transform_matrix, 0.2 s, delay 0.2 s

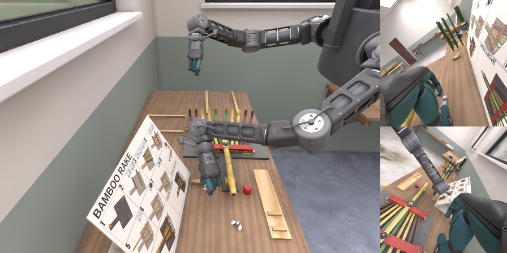R 622 -50 301, 0 0 -100, 9 100 0, 25, tips 16 19 106, 16 75 108, 6 43 74, -10 40 66. L 584 375 27, -3 18 -98, 29 -94 -18, 19, tips 17 -23 106, 17 -70 108, 6 -44 68, -10 -41 60. Base. Camera 621 937 650, 3 -84 -54, -100 -4 0
right matrix: -0.996 0.086 -0.001 0.622 0.086 0.996 0.004 -0.050 0.001 0.003 -1.000 0.301; gripper: 0.025; thumb: 0.016 0.019 0.106; index: 0.016 0.075 0.108; middle: 0.006 0.043 0.074; ring: -0.010 0.040 0.066
left matrix: 0.955 0.294 -0.029 0.584 0.295 -0.939 0.179 0.375 0.025 -0.180 -0.983 0.027; gripper: 0.019; thumb: 0.017 -0.023 0.106; index: 0.017 -0.070 0.108; middle: 0.006 -0.044 0.068; ring: -0.010 -0.041 0.060
base: 0.000 0.000 0.000

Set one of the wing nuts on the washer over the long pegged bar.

right matrix: -0.996 0.087 0.000 0.622 0.087 0.996 0.004 -0.050 0.001 0.004 -1.000 0.301; middle: 0.006 0.043 0.075
left matrix: 0.928 -0.247 -0.279 0.584 -0.156 -0.937 0.313 0.365 -0.339 -0.247 -0.908 0.026; gripper: 0.015; thumb: 0.017 -0.024 0.105; index: 0.018 -0.065 0.106; ring: -0.010 -0.041 0.059
